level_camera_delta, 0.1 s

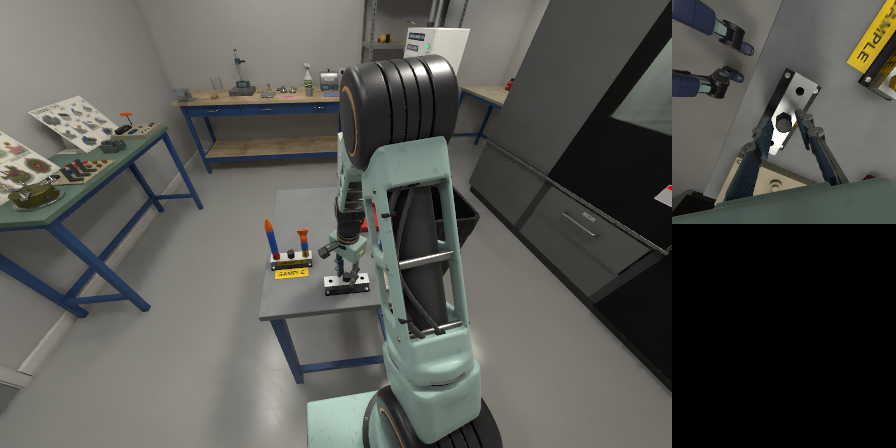R 35 627 446, 1 100 0, -76 1 65, 40. Base. Camera 664, 0 67 75, 100 0 0

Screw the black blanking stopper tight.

R501500500500445501500 B500500500
